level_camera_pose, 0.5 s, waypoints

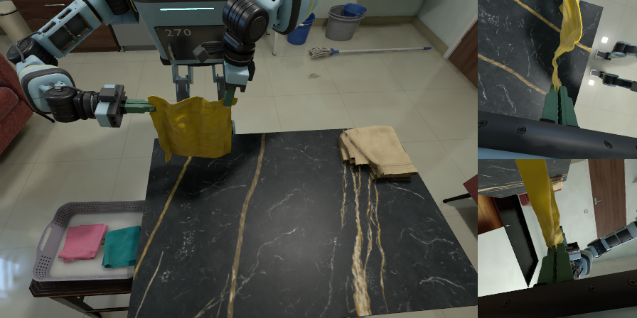R -224 454 493, 99 10 8, -8 0 100, 2. L -24 444 508, -19 98 -2, -9 1 100, 2. Base. Camera 1471, 1 81 58, 100 -1 0
R444613373599510508492500600002 L494611377481598498491501600002 B500500500

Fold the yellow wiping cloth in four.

R443613373599509508492500600000 L495611377481598498491500600002
